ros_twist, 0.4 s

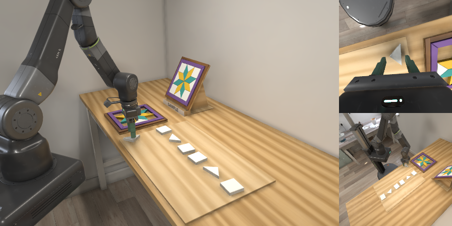R 469 -126 54, 0 0 -100, 73 68 0, 54. Base. Camera -387 -709 584, 83 39 -40, 41 -91 -4

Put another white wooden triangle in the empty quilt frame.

twist: {linear: {x: -0.001, y: -0.001, z: -0.015}, angular: {x: 0.00, y: 0.00, z: 0.00}}
gripper: {position: 0.054}
cmd_vel: {linear: {x: 0.000, y: 0.000}, angular: {z: 0.000}}
